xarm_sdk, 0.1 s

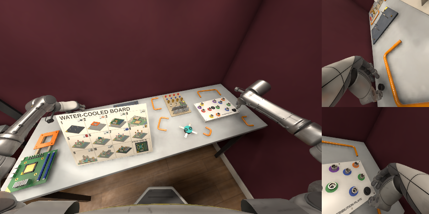R 663 -562 898, -5 4 -100, 77 -64 -7, 29, tips 15 28 134, 26 73 136, 7 73 135, -11 44 71. L 660 616 839, 34 24 -91, -58 82 0, 32, tips 15 -27 134, 26 -75 135, 7 -75 135, -11 -44 71. Base. Camera 135 0 1457, 68 -1 -73, -1 -100 0
right.set_servo_cartesian([663.3, -562.1, 897.9, -176.1, 0.2, 50.2])
right.set_gripper_position(240)
right.move_thumb(14.9, 27.9, 133.9)
right.move_index(26.1, 73.4, 135.8)
right.move_middle(6.9, 73.4, 135.2)
right.move_ring(-10.7, 43.6, 71.2)
left.set_servo_cartesian([660.5, 616.0, 839.0, 180.0, 24.9, -144.8])
left.set_gripper_position(262)
left.move_thumb(14.6, -26.7, 134.0)
left.move_index(26.0, -74.9, 135.4)
left.move_middle(6.8, -74.8, 135.4)
left.move_ring(-11.0, -43.7, 71.1)
base.move(0.0, 0.0, 0.0)

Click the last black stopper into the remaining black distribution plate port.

right.set_servo_cartesian([663.3, -561.9, 898.0, -176.1, 0.1, 50.2])
right.move_thumb(14.5, 27.9, 133.8)
right.move_index(26.4, 74.0, 136.0)
right.move_middle(7.0, 73.5, 135.6)
right.move_ring(-10.6, 43.6, 71.3)
left.set_servo_cartesian([665.7, 619.3, 826.8, 179.9, 25.0, -144.8])
left.set_gripper_position(197)
left.move_thumb(15.7, -31.7, 134.0)
left.move_index(26.0, -69.9, 135.4)
left.move_middle(6.8, -69.8, 135.4)
left.move_ring(-11.0, -43.9, 70.9)
